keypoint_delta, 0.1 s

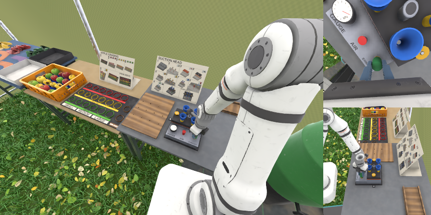R 205 651 332, 0 100 0, 76 0 65, 25. Base. Camera 737, 0 76 64, 100 0 0

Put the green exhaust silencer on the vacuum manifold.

R499500501515500525485500476 B500500500
